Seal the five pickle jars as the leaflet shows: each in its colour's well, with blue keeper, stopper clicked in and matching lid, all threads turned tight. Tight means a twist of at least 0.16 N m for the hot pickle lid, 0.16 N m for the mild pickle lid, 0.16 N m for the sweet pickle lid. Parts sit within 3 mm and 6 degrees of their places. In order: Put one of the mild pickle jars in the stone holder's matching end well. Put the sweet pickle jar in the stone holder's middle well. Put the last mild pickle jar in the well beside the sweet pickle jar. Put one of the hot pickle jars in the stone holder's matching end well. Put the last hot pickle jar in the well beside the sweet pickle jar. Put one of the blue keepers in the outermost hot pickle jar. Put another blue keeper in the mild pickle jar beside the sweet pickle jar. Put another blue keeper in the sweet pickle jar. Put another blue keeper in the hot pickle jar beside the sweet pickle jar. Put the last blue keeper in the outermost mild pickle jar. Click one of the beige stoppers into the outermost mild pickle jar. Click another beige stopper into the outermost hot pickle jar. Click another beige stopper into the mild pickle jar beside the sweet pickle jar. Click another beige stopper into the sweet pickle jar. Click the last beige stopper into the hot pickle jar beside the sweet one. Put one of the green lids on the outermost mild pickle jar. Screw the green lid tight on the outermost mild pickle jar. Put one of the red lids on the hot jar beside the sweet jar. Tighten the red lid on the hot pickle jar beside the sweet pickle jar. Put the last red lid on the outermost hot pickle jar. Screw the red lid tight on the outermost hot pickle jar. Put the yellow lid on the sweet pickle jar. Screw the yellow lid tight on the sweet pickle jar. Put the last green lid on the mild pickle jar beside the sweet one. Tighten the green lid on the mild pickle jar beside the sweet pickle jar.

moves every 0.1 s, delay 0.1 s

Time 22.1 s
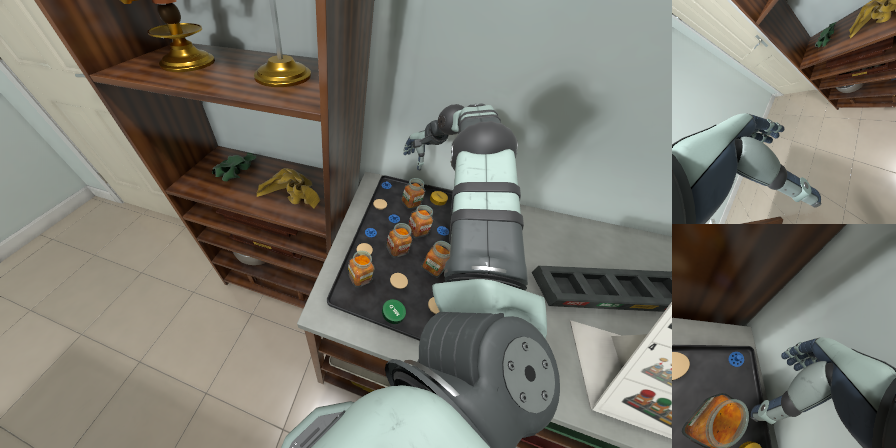C549 R563620426500600500471500596072t513497605i518582605m503582605r490582602e558557337 L405578259500600500563500422081t513510603i518411604m503411605r489410602e405527176 E461549

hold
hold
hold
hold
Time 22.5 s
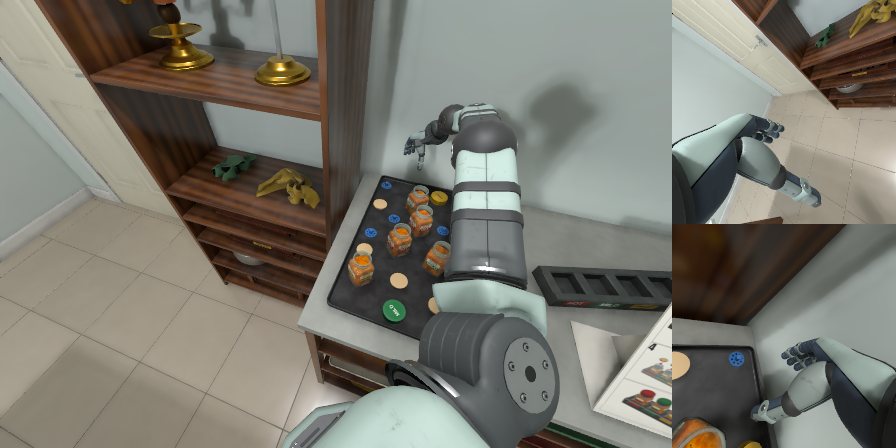C549 R563620426500600500471500596072t513497605i518582605m503582605r490582602e557556337 L405578259500600500563500422081t513510603i518411604m503411605r489410602e405527176 E461549

R500499494500508500500
R500499490500515500500
R500498488500518500500
R501498488500518499500
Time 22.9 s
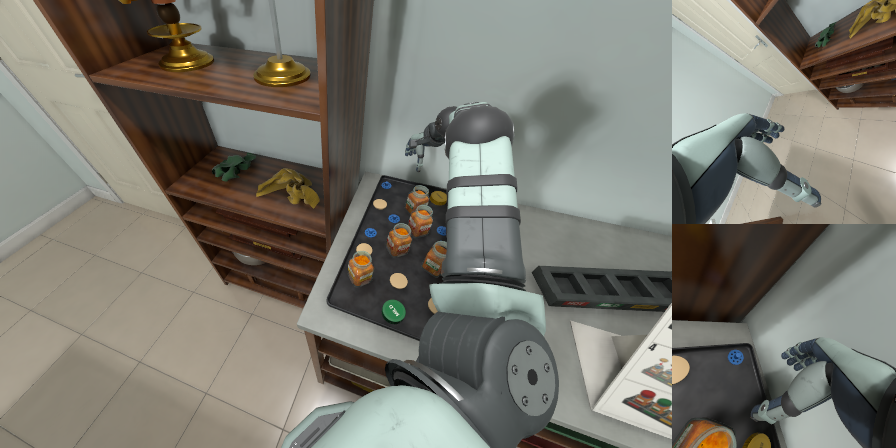C549 R563620424499600500485500599072t513497605i518582605m503582605r490582602e553550336 L405578259500600500563500422081t513510603i518411604m503411605r489410602e405527176 E461549

R502499489500518499500
R501499489500517500500
R502500489500518500500
R502499489499518499500
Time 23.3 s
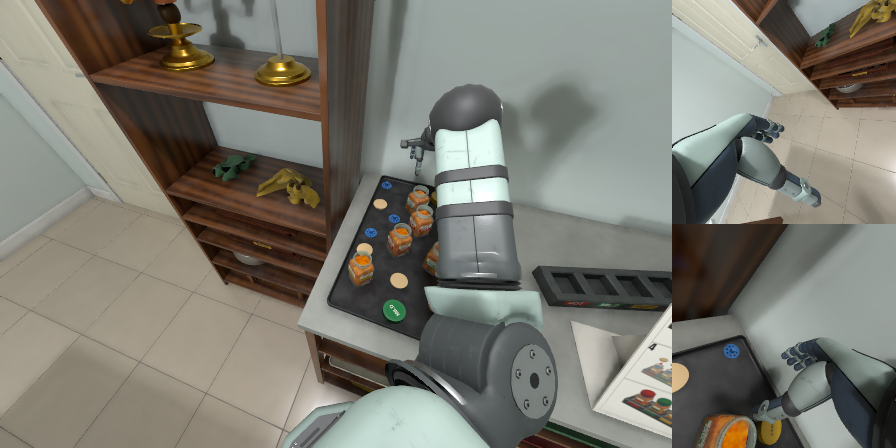C549 R564620420499600500510500599072t513497605i518582605m503582605r490582602e544543335 L405578259500600500563500422081t513510603i518411604m503411605r489410602e405527176 E461549

R501499489499518499500
R500499489500517500500
R501499489500518500500
R502499489500518500500
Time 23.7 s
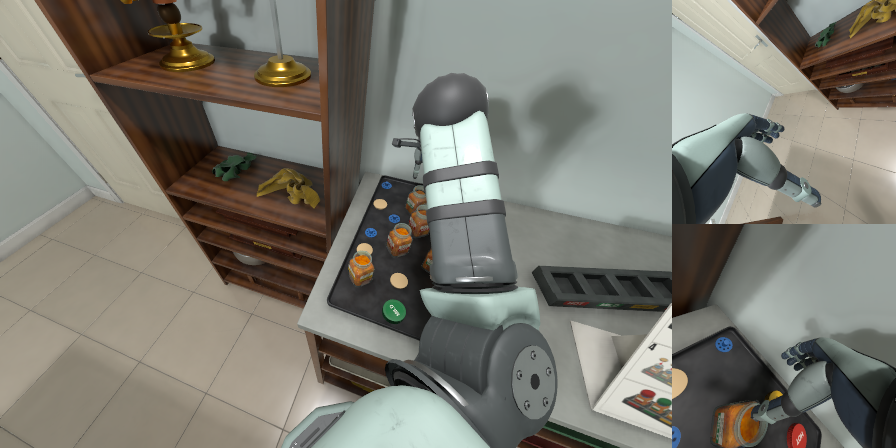C549 R565620416500600500536500593072t513497605i518582605m503582605r490582602e538539333 L405579259500600500563500422081t513510603i518411604m503411605r489410602e405527176 E461549

R501499489500518499500
R501499489500518500500
R501499489500518500500
R502499490500518500500
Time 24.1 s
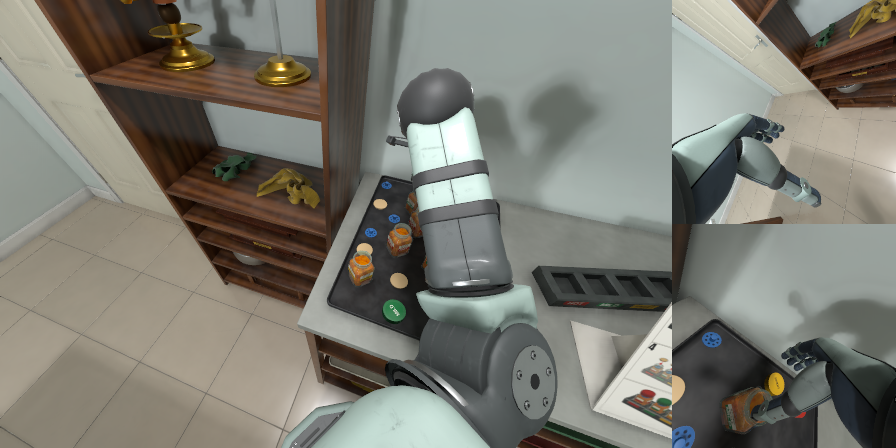C549 R565620412500600501559500581072t513497605i518582605m503582605r490582602e532537331 L405579259500600500563500422081t513510603i518411604m503411605r489410602e405527176 E461549

R502500490499518499500
R502500489499518500500
R501499489500517500500
R501499489500518500500
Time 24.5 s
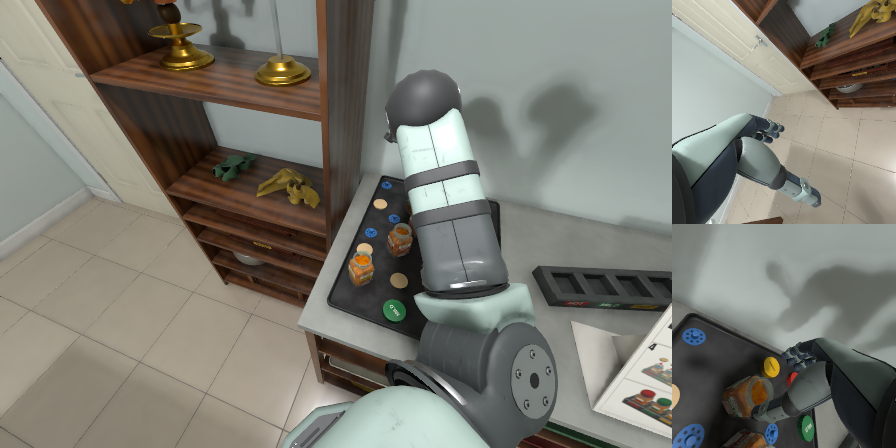C549 R566620408500600500578500563072t513497605i518582605m503582605r490582602e528537331 L405579259500600500563500422081t513510603i518411604m503411605r489410602e405527176 E461549

R502499489500518499500
R502499491500516499500
R501499494500510500500
hold
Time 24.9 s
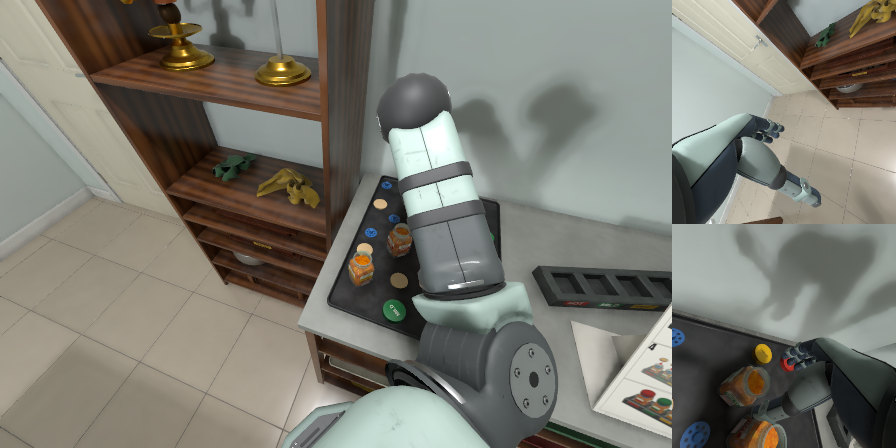C549 R566620405500600501590499543072t513497605i518582605m503582605r490582602e526538331 L405579259500600501563500422081t513510603i518411604m503411605r489410602e405527176 E461549

hold
hold
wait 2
R501500499
hold
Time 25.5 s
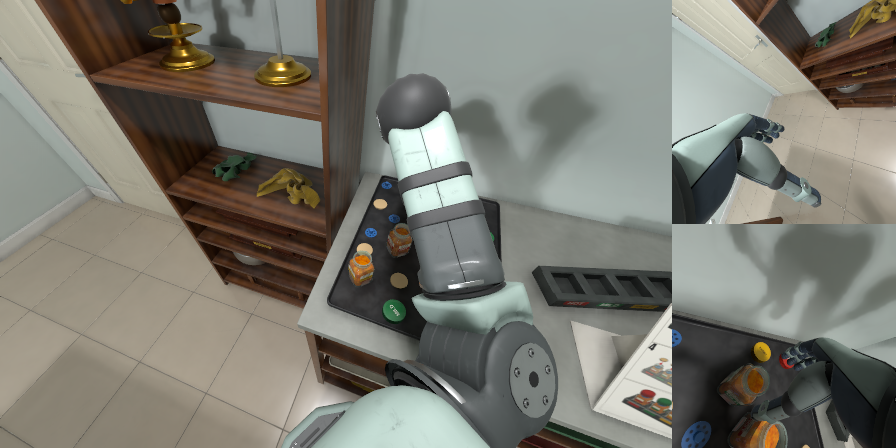C549 R566620405500600500591500542072t513497605i518582605m503582605r490582602e525538331 L405579259500600501563500422081t513510603i518411604m503411605r489410602e405527176 E461549

hold
hold
R502508501500501500500
R505519502
R505529502500501500500e500523512
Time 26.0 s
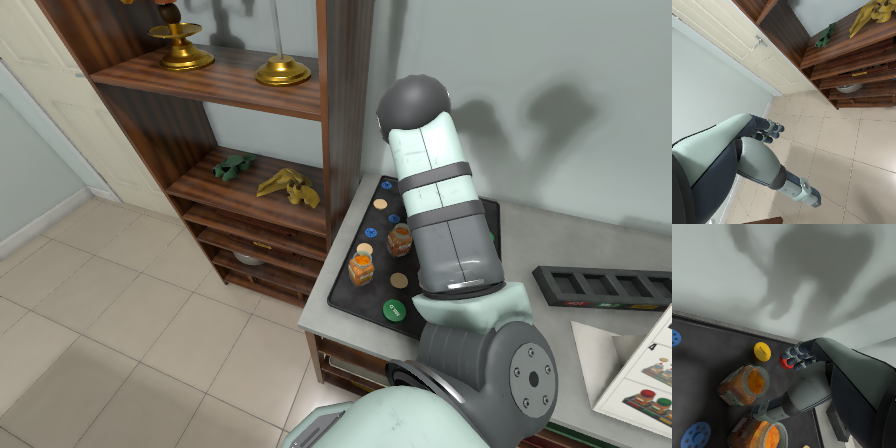C549 R567621405500600500591500541072t513497605i518582605m503582605r490582602e526540332 L405579259500600501563500422081t513510603i518411604m503411605r489410602e405527176 E461549

R504534502500501500500
R502534500
R501530499
R501523498
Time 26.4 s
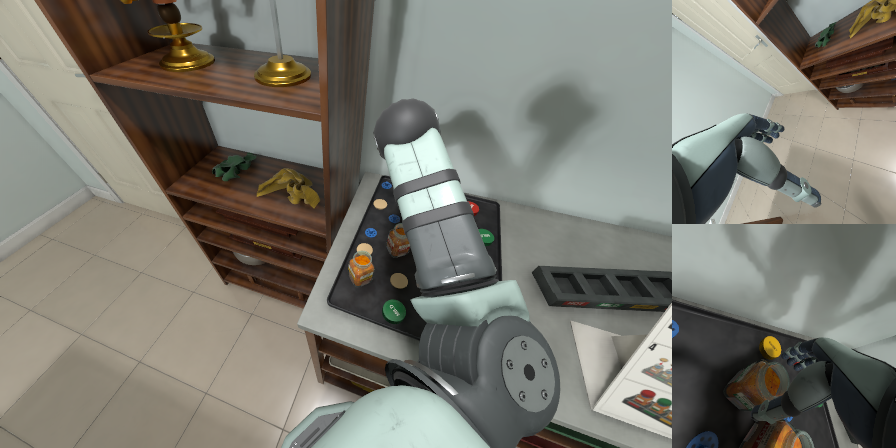C549 R568635406500600500591500540072t513497605i518582605m503582605r490582602e526549336 L405579259500600500563500422081t513510603i518411604m503411605r489410602e405527176 E461549

R500515498
R500508499
hold
R500500499
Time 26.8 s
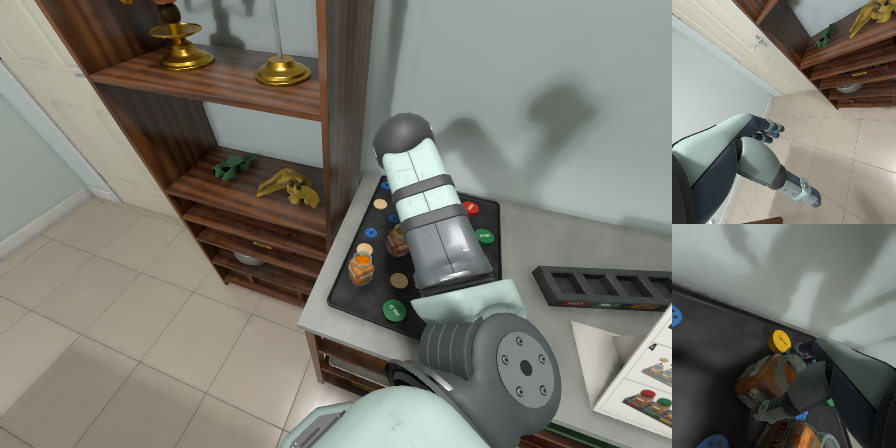C549 R568642406500600500591500540072t513497605i518582605m503582605r490582602e527554338 L405579259500600501563500422081t513510603i518411604m503411605r489410602e405527176 E461549

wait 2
Rt500503500i500497500m500497500r500497500
Rt500505500i500496500m500495500r500495500
Rt500505500i500496500r500495500
Rt500505500i500496500m500495500r500495500
Rt500505500i500496500m500495500r500495500
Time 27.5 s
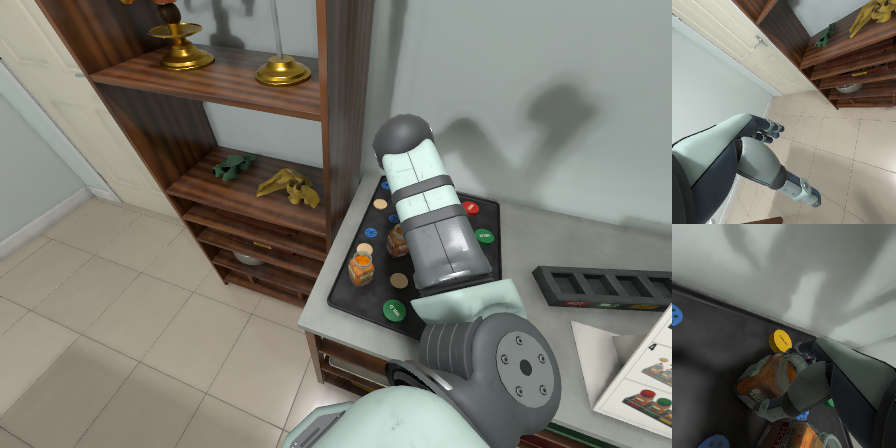C549 R568642406500600500591500540064t513502605i518578606m503578605r490578602e527554338 L405579259500600501563500422081t513510603i518411604m503411605r489410602e405527176 E461549

Rt500505500i500496500m500495500r500495500
Rt500504500i500496500m500495500r500495500
Rt500504500i500496500m500495500r500495500
Rt500499500i500501500m500500499r500495500
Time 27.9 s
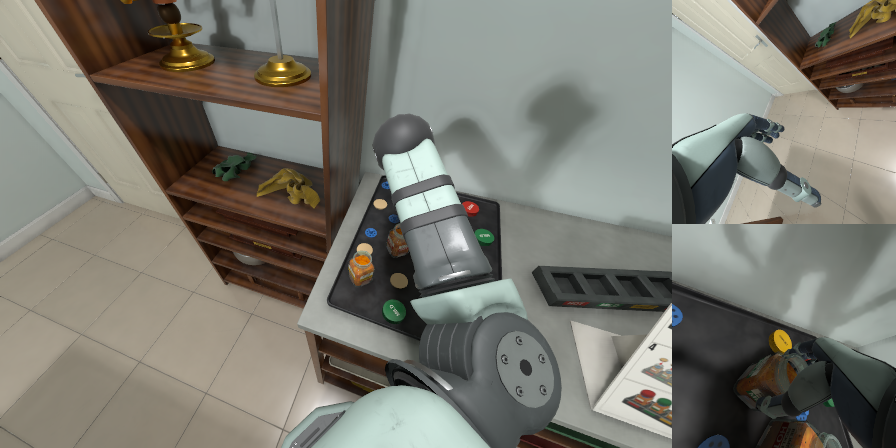C549 R568642406500600500591500540054t513506605i518573605m503573606r490571602e527554338 L405579259500600500563500422081t513510603i518411604m503411605r489410602e405527176 E461549

Rt500508500i500497500m500498500r500497500
Rt500517499i500492500m500496500
Rt501524497i500488499m500494499r500498500
R498497498500498500500t501522497m500494499r500497500
R495492498500493500500t501522496i500488499m500492498
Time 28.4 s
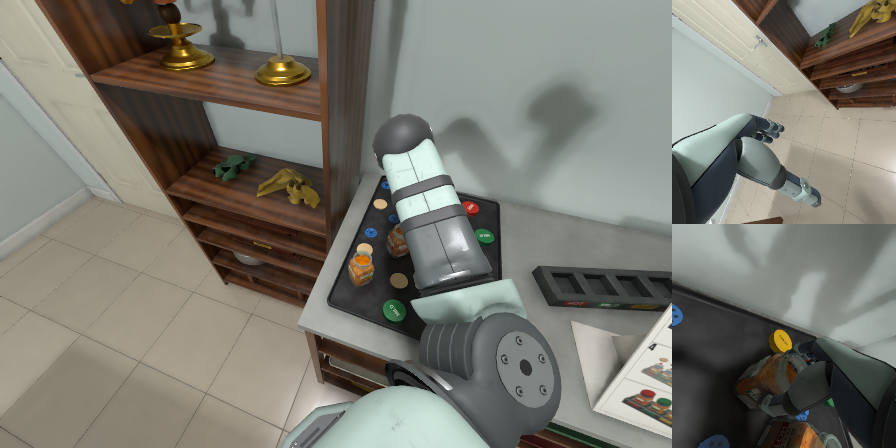C549 R568642406500600500591500540051t513508605i518572605m503572606r489570602e527554338 L405579259500600501563500422081t513510603i518411604m503411605r489410602e405527176 E461549

R491485498501488500500m500492499
R488480497501484500500
R486477496500482500500
R486477497500481500500
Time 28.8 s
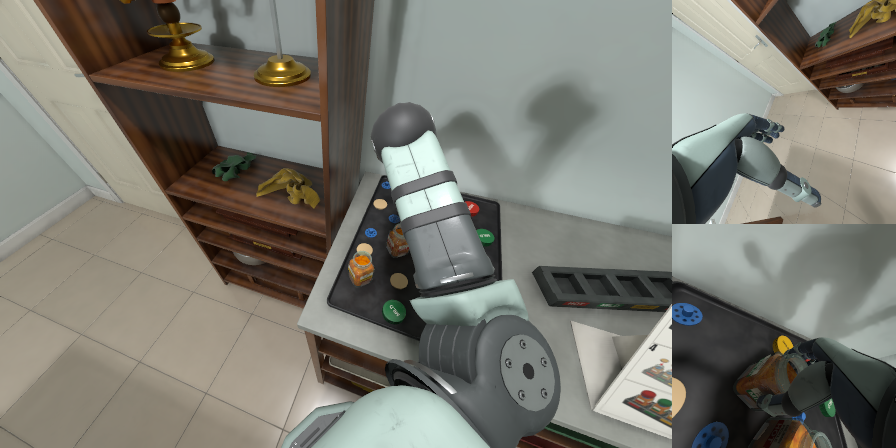C549 R565638405500600500584500554051t513508604i518572605m503572605r489570602e525548335 L405578259500600500563500422081t513510603i518411604m503411605r489410602e405527175 E461549

R486478498500481500500
R486479497500481500500
R486479497500481500500
R486479497500482500500
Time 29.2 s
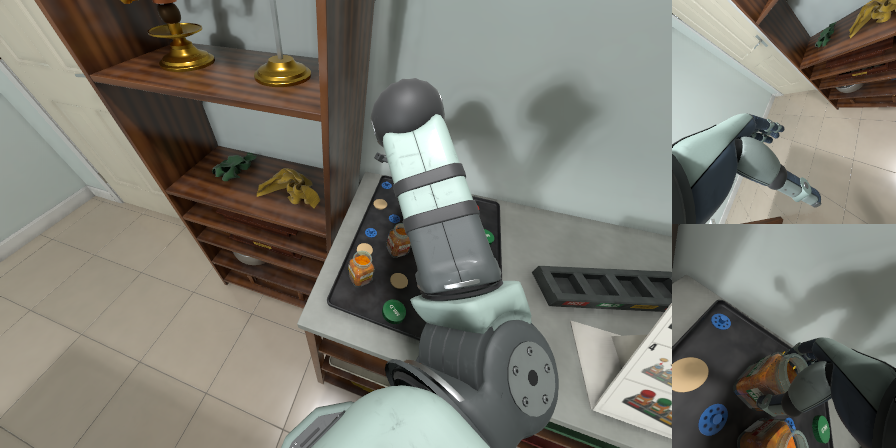C549 R559630405500600500566500575051t513509604i518572605m503572605r489570602e524539331 L405578259500600500563500422081t513510603i518411604m503411605r489410602e405527176 E461549

R486479497500482501500
R486479497500481501500e500486490
R487479497500481500500e500487491
R486479497500482500500
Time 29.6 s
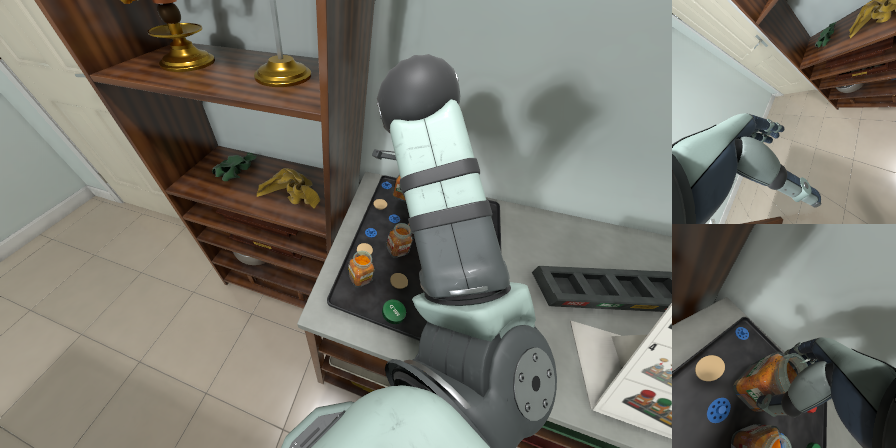C549 R553622404500600500544500590051t513509604i518572605m503572605r489570602e524532326 L405578259500600500563500422081t513510603i518411604m503411605r489410602e405527176 E461549

R486478497501482500500t499522497
R486479497500481500500
R487479497500481500500
R486479497500481501500
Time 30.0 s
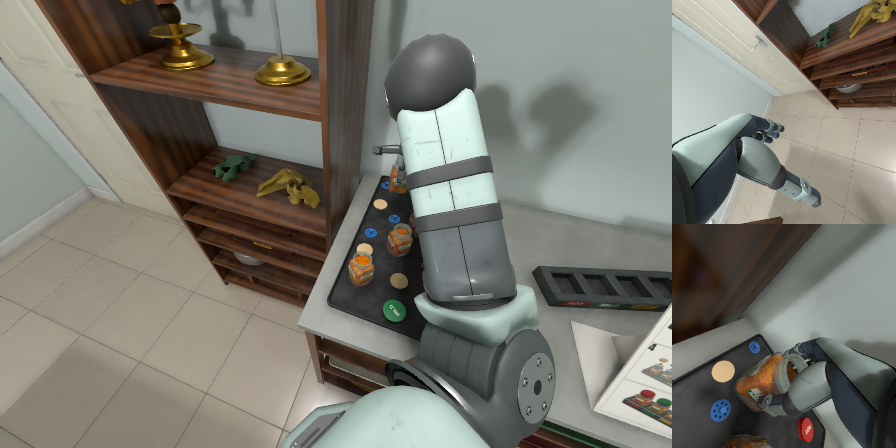C549 R548614403500600500519500598051t513508604i518572605m503572605r489570602e526526323 L405579259500600500563500422081t513510603i518411604m503411605r489410602e405527176 E461549

R486479497500481501500
R486479497500482500500
R487479497500482500500
R486478497500481501500
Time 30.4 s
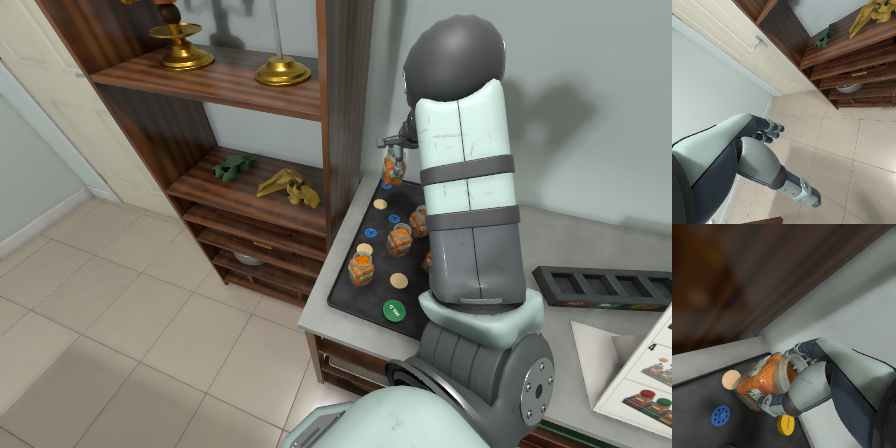C549 R542606402500600500492500600051t513508605i518572605m503572605r489570602e529522320 L405579259500600500563500422081t513510603i518411604m503411605r489410602e405527176 E461549

R487479497500481501500
R486479497500481500500
R487480497500483500500
R489482497501485501500
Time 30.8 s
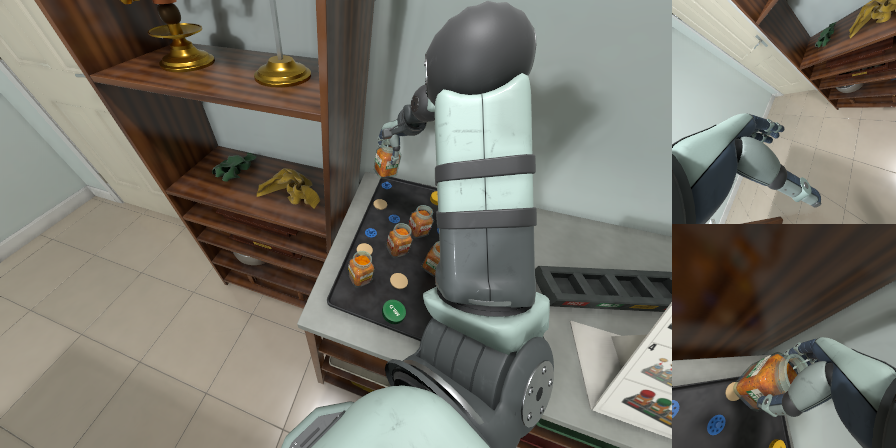C549 R536598402500600500465500594051t512508605i518572605m503572605r489570602e534520318 L405579259500600500563500422081t513510603i518411604m503411605r489410602e405527176 E461549

R492487497501489501500
R496493498500495500500
hold
hold
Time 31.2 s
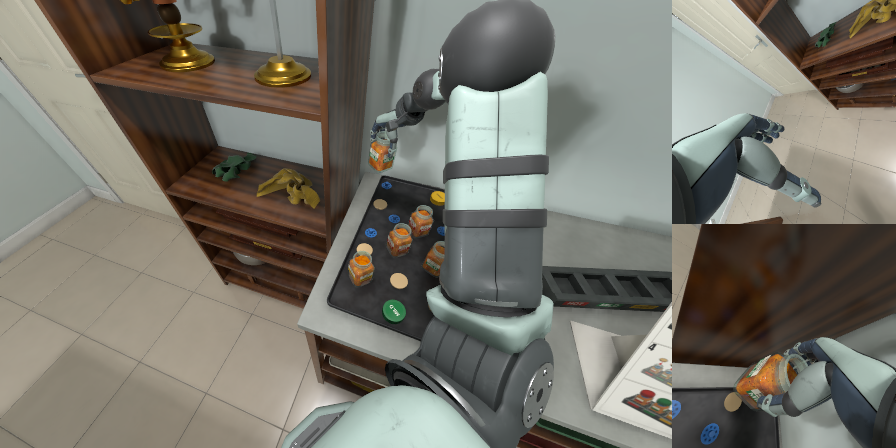C549 R532594401500600500451500587051t512508605i518572605m503572605r489570602e537520318 L405579259500600500563500422081t513510603i518411604m503411605r489410602e405527176 E461549

hold
B498498499
B491494494
B482487488
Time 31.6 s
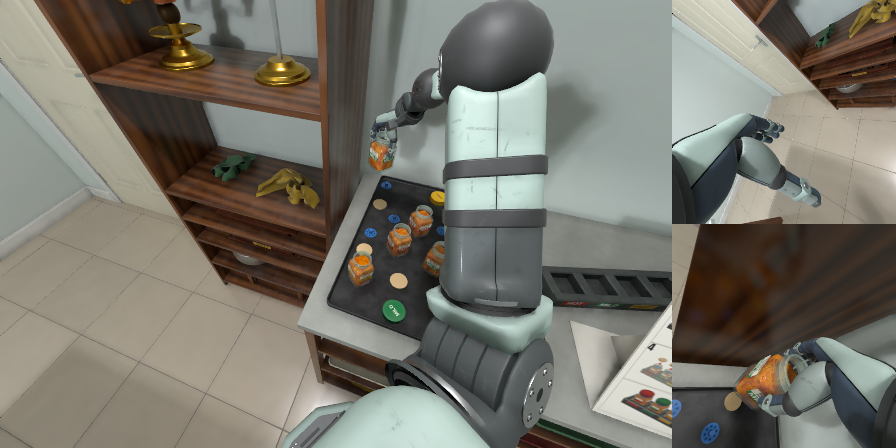C549 R533594401500600500451500587051t513508605i518572605m503572605r489570602e537520318 L405579259500600500563500422081t513510603i518411604m503411605r489410602e406527176 E461549

B472479482
B463473476
B455468471
B450464467
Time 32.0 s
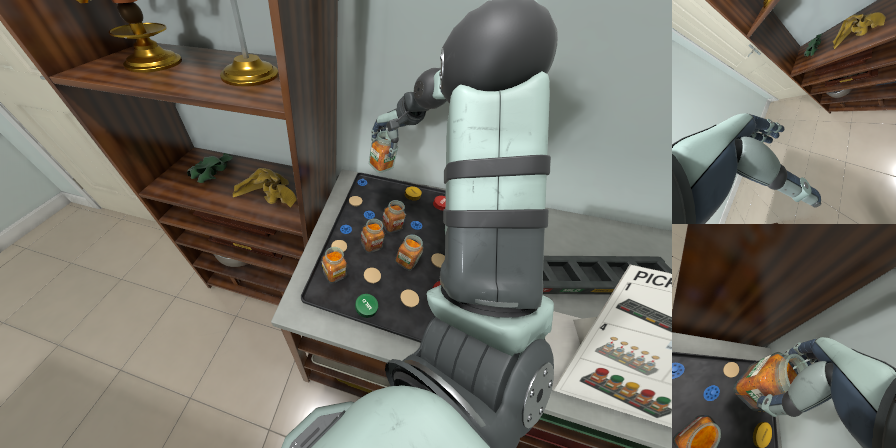C549 R533593401500600500451500587051t512508605i518572605m503572605r489570602e534519318 L406579258500600501563500422081t513510603i518411604m503411605r489410602e404527174 E461549

B447461466
B445460464
B445461465
B447463465
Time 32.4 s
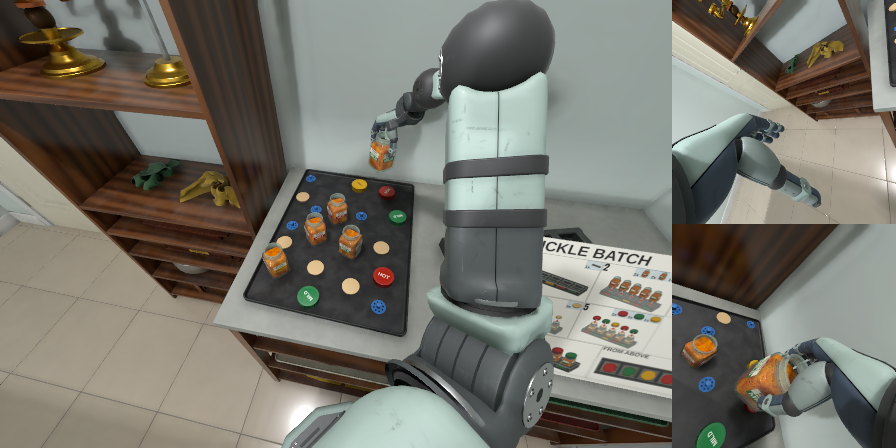C549 R533594401500600500451500587051t512508605i518572605m503572605r489570602e532520319 L405579259500600500563500422081t513510603i518411604m503411605r489410602e402527175 E461549

B451465468
B457469472
B465474477
Rt501522496i499488499r501496499 B473481482
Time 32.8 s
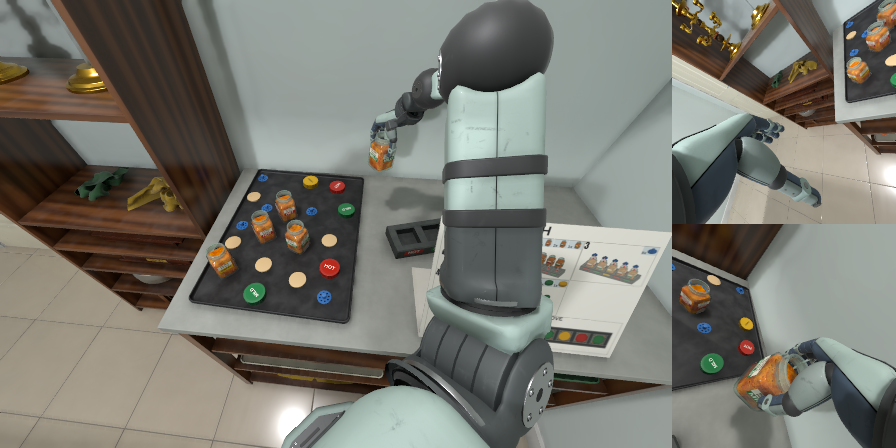C549 R532594401500600500451500587051t512508605i518571605m503572605r489570602e532520319 L404578259500600500563501422081t513510603i518411604m503411605r489410602e402527176 E461549

B483488489
B492494495
B496494496
B493487492
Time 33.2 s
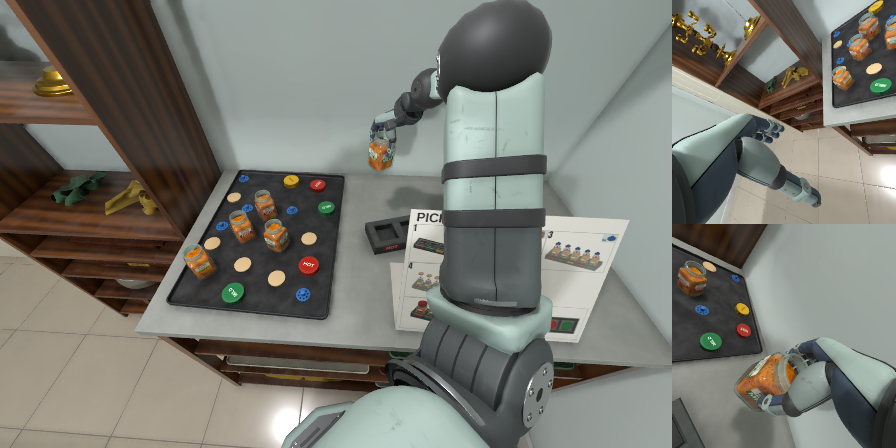C549 R532594401500600500451500587051t513508604i517572605m503572605r490570602e535520318 L404579259500600501563500422081t513510603i518411604m503411605r489410602e404528176 E461549

B486476486
B479465480
B474456475
B469449471
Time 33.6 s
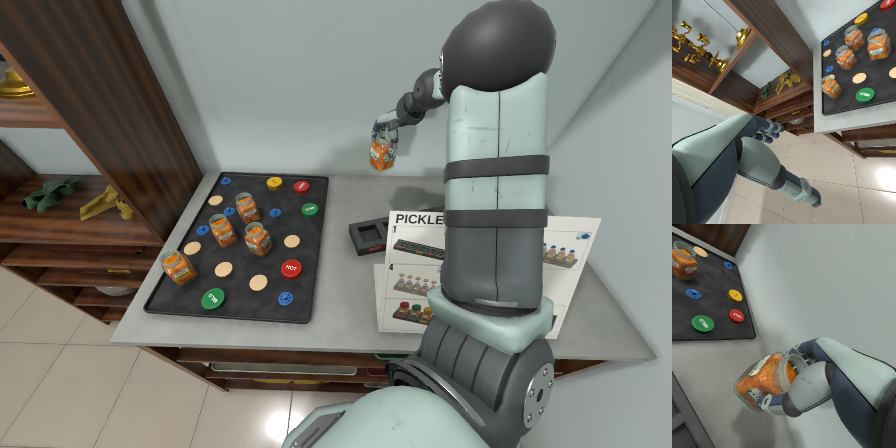C549 R534593401500600500451500587051t513508604i517572605m503572605r490570602e535520318 L406579259501600501563500422081t513510603i518411604m503411605r489410602e405527174 E461549

B466446468
B465444466
B464442465
B464442466
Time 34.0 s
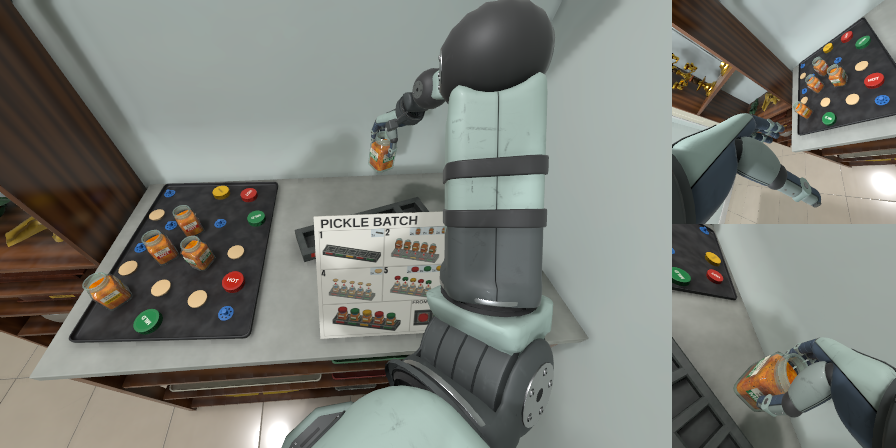C549 R533594401500600500451500587051t513508604i517572605m503572605r490570602e532520317 L405579259500600500563500422081t513510603i518411604m503411605r489410602e403527173 E461549

B466445468
B469450471
B474458475
B479466480
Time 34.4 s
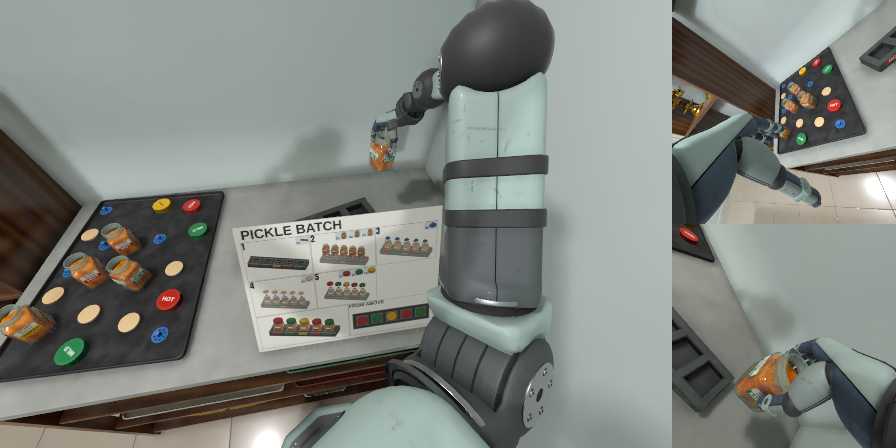C549 R532594401499600500451500587051t513508604i517572605m503572605r490570602e531520317 L404578259499600500563501422081t513510603i518411604m503411605r489410602e401527174 E461549

B485475485
B492485491
hold
hold
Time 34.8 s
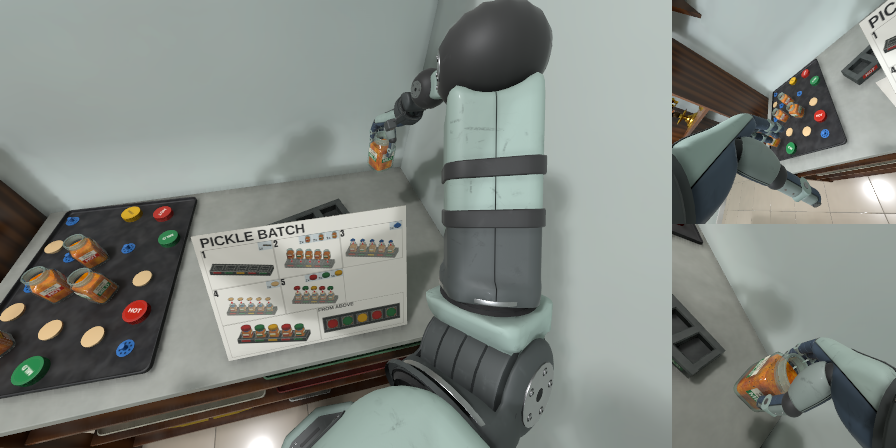C549 R531594401500600500451500587051t513508604i517572605m503572605r490570602e534520318 L404579259500600500563500422081t513510603i518411604m503411605r489410602e403528175 E461549

hold
hold
hold
hold
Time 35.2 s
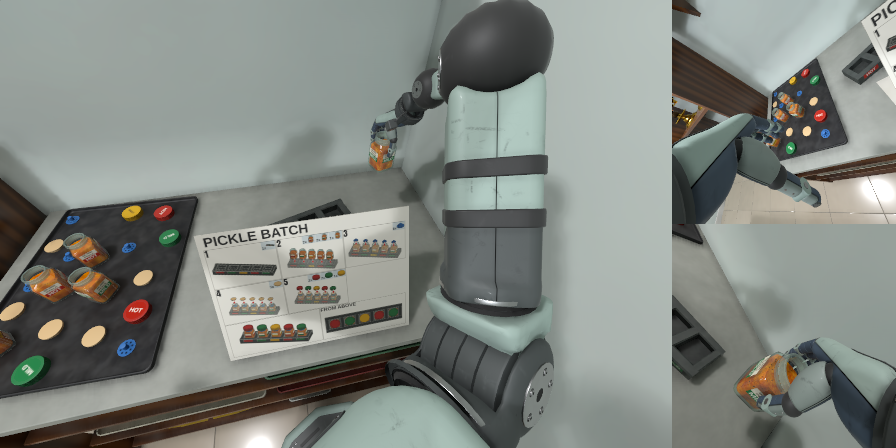C549 R533594401500600500451500587051t513508604i517572605m503572605r490570602e537520318 L405579259500600500563500422081t513510603i518411604m503411605r489410602e406527176 E461549

hold
Rt499522497m501493499
hold
hold
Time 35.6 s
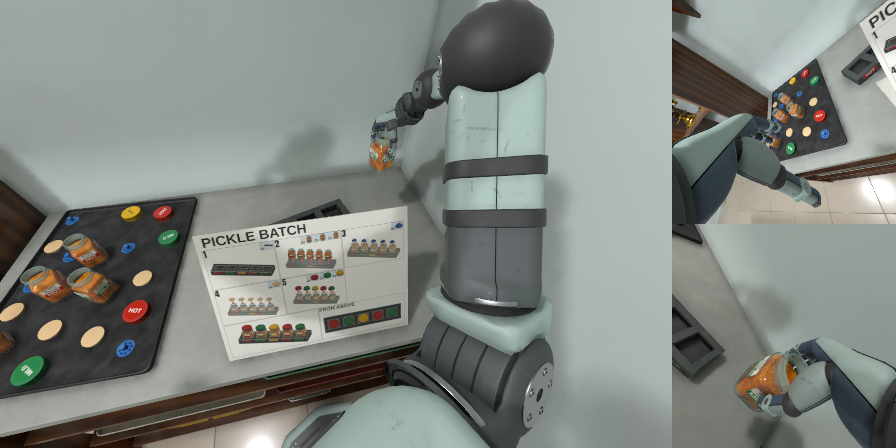C549 R532594401500600500451500587051t513508604i517571605m503572605r490570602e537520318 L405579259500600500563500422081t513510603i518411604m503411605r489410602e405527176 E461549

R491503496
R480508494
R467513493
R458517492
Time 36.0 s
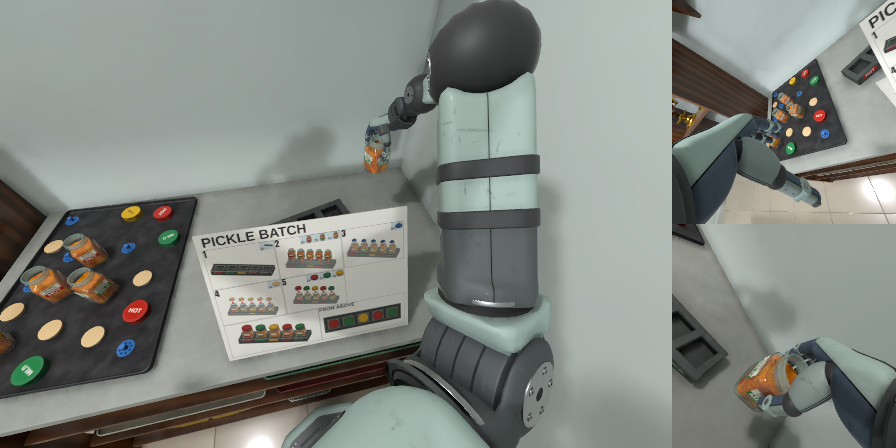C549 R527596400500600500451500587051t512508605i517571605m504572605r490570602e534520318 L405579259500600500563500422081t513510603i518411604m503411605r489410602e405527176 E461549

R453520490
R453520489
R458518490
R465515492500501500500
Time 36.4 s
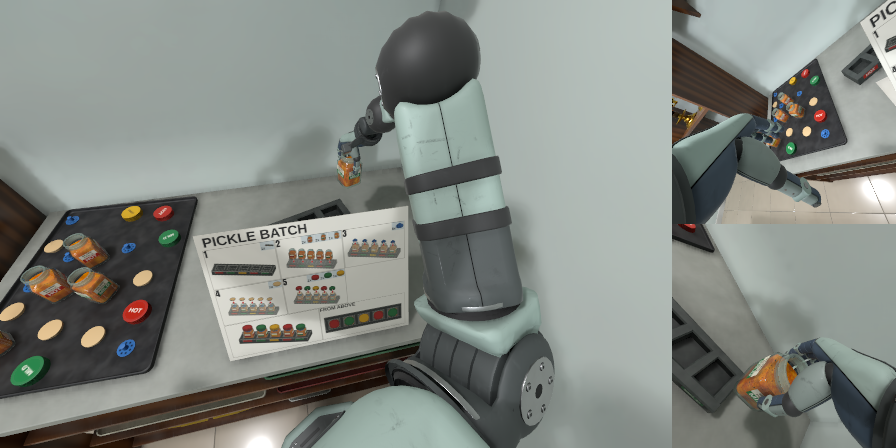C549 R508605397500600500451500587051t512508605i517571605m504572605r490570602e522522317 L405579259500600500563500422081t513510603i518411604m503411605r489410602e406527176 E461549

R474512494
R482507496
R492502497
hold
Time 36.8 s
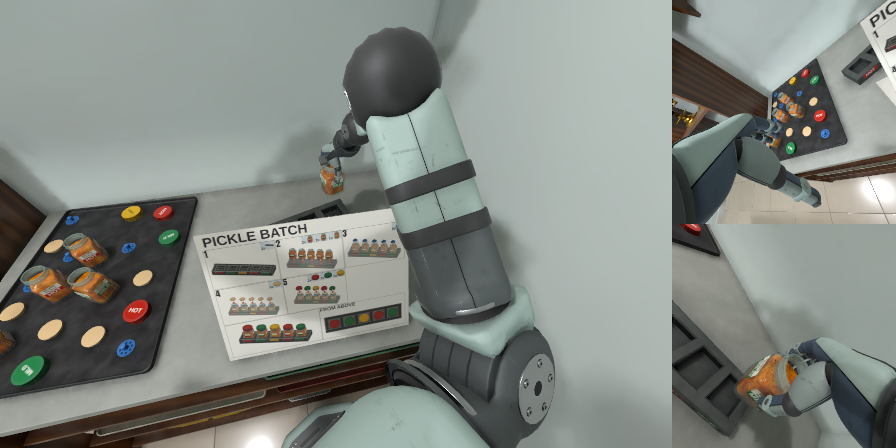C549 R498610395500600500452500588051t512508605i517571605m504572605r490570602e515524316 L405579259500600500563500422081t513510603i518411604m503411605r489410602e406527176 E461549

R501498499
Rt501523496r500497500
R501500499
R501510499
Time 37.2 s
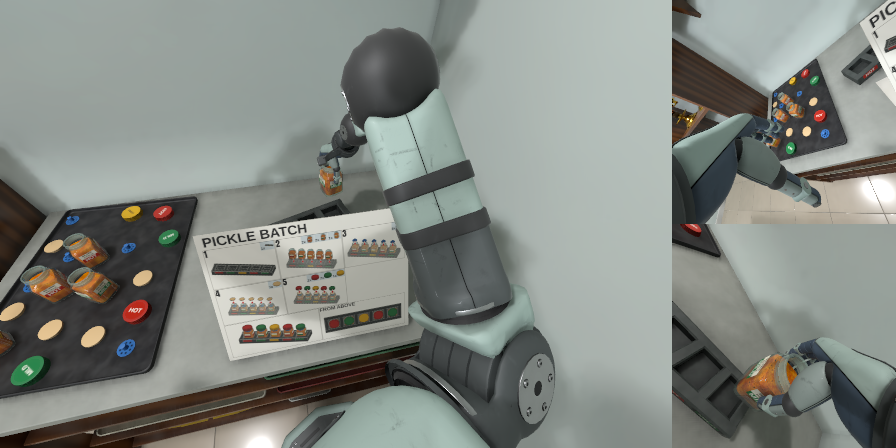C549 R498610395500600500452500588051t512508605i517571605m504572605r490570602e514524316 L405579259500600501563500422081t513510603i518411604m503411605r489410602e405527176 E461549

R502523498
R503535498
R503540499501501500500
R502537499
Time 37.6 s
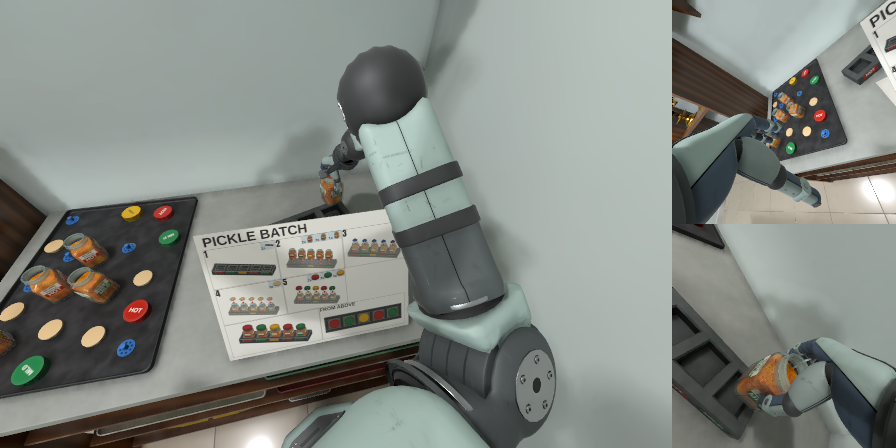C549 R498621395500600500452500588051t512508604i517571605m504572605r490570602e513529320 L405579259500600501563500422081t513510603i518411604m503411605r489410602e405527176 E461549

R502529498
R501521498500500500500
R501514498
R500511499
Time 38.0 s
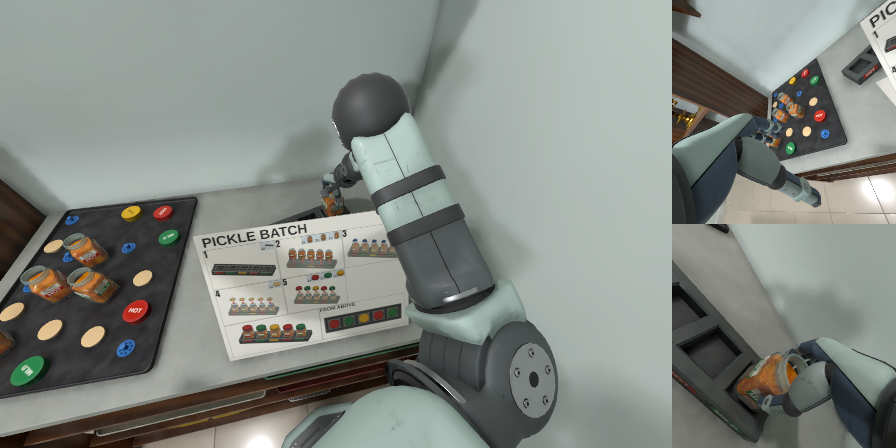C549 R499633395500600500452500588051t512508604i517571605m504572605r490570602e511536324 L405579259500600500563500422081t513510603i518411604m503411605r489410602e405527176 E461549

R500511499
R500511499
R501511499
R501506499
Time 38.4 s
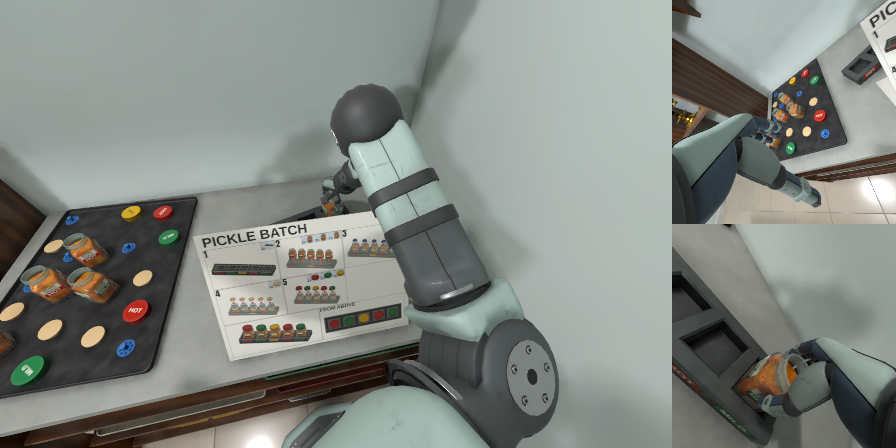C549 R498639395500600500452500588051t512508604i517571605m504572605r490570602e511540327 L405579259500600501563500422081t513510603i518411604m503411605r489410602e405527176 E461549

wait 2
Rt501517498i500491499m500495499r500497500
R500497499t500506500i500497500m500498500r500499500
Rt500499500i500501500m500501500r500501500
hold
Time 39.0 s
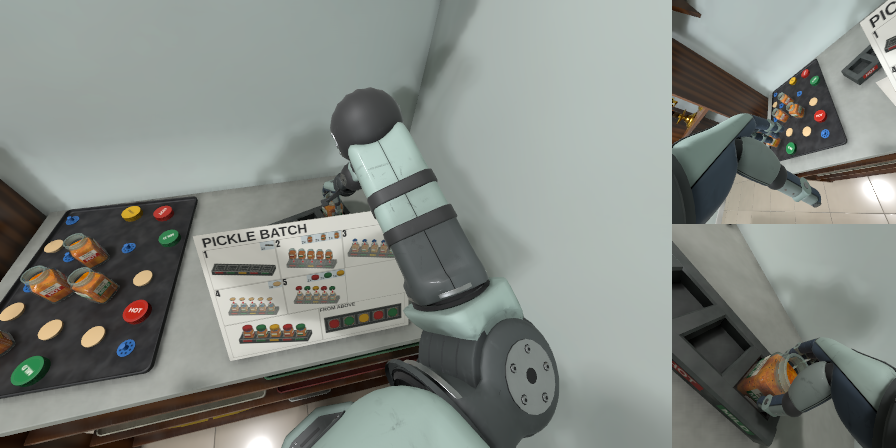C549 R499640395500600500452500588051t513508605i517572605m504572605r489570602e511541327 L405579259500600501563500422081t513510603i518411604m503411605r489410602e405527176 E461549

R501497499i500501500m500501500r500501500
R501495499t500499500i500501500m500501500r500502500
R501486499t500498500i500503500m500503500r500503500
R500475499t500492500i500506500m500506500r500507500
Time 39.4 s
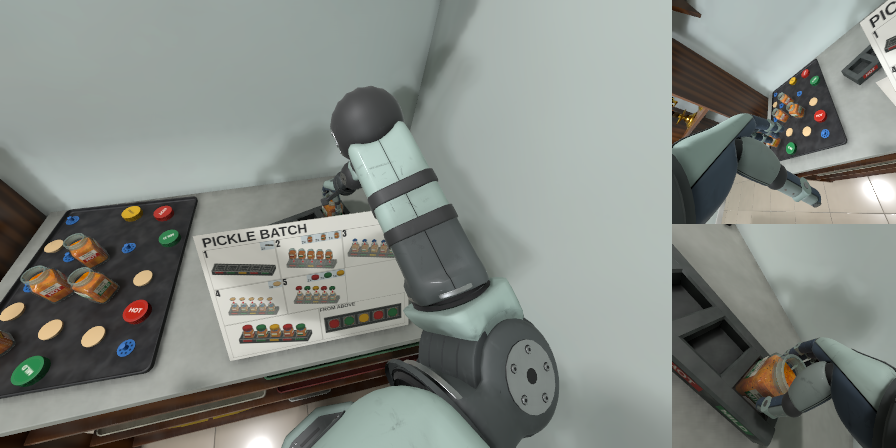C549 R499639395500600500452500588055t513506604i517573605m504574605r489571602e511540327 L405579259500600501563500422081t513510603i518411604m503411605r489410602e405527176 E461549

R498462498t500491500i500509500m500509500r500509500e499479485
R494454497500499500500i500506500m500506500r500508500e498476481
R482455493500497500500t500497500i500502500
R468462488500496500500
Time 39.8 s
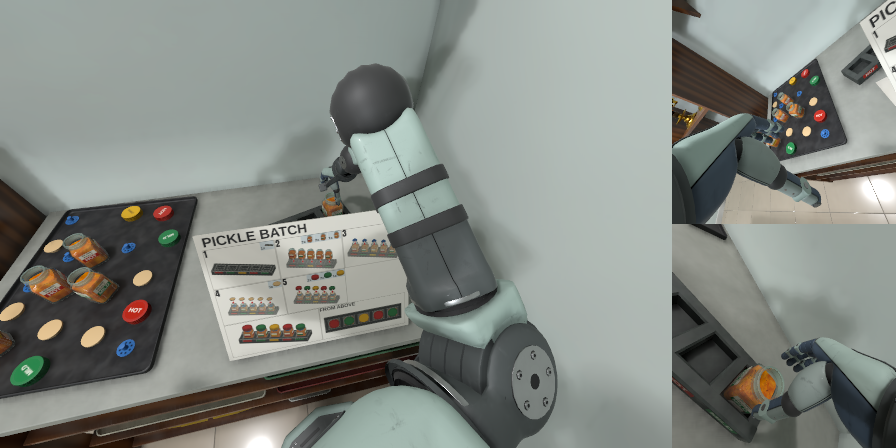C549 R497625395500600500452500588072t513497605i517582605m504582606r489581602e511532321 L405579259500600500563500422081t513510603i518411604m503411605r489410602e405527176 E461549

R456478484500496500500
R448490482500496500500
R447498482500496500500
R447500482500496500500
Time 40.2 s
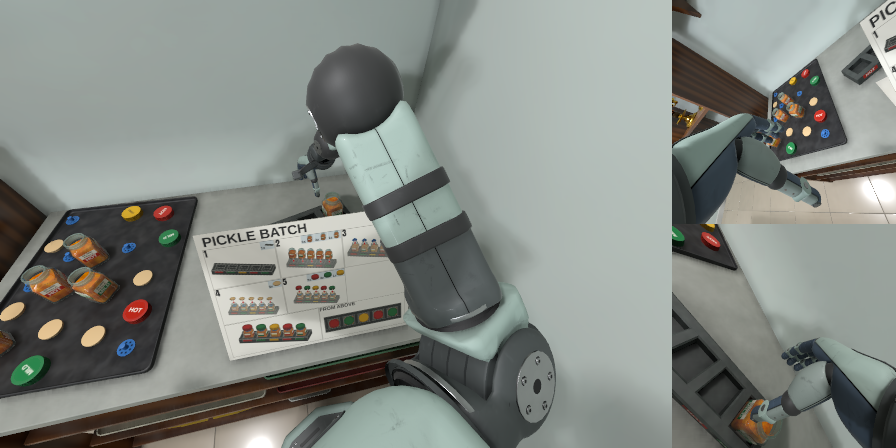C549 R480615389500600501447499585073t512496605i517582605m504582606r489582602e504527313 L405579259500600501563500422081t513510603i518411604m503411605r489410602e405527176 E461549

R448499480500496500500
R448499478500495500500
R450500476500495500500e485505489
R450500473500496500500e491503493
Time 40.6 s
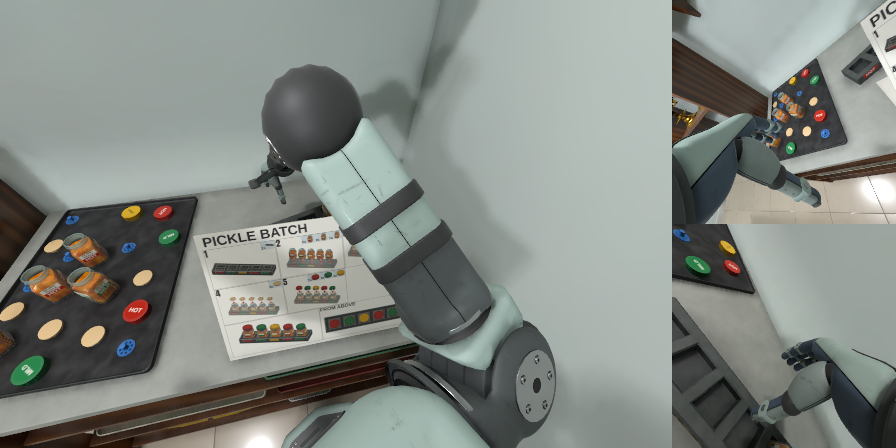C549 R458614381500600500442500582073t512496605i517582605m504582606r489582602e495529306 L405579259500600501563500422081t513510603i518411604m503411605r489410602e406527176 E461549

R452499471500496500500e493502493
R454499468500496500500e493503494
R455499465500495500500e494503496
R457498463500496501500e494504497
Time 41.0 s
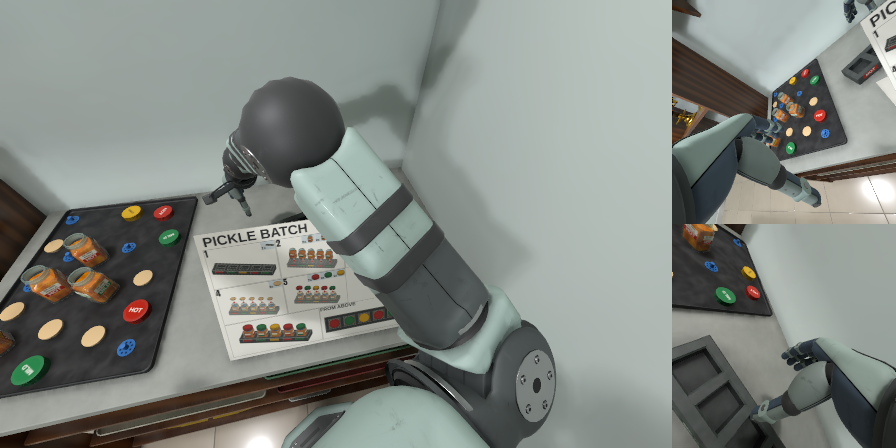C549 R437615369501600500437500578073t512496605i517582605m504582606r489582602e492530303 L405579259500600501563500422081t513510603i518411604m503411605r489410602e406527176 E461549

R461499462500496501500e493505497
R462499459500496500500e492507497
R463499458500495500500e490509497
R464499457500495500500e488512496
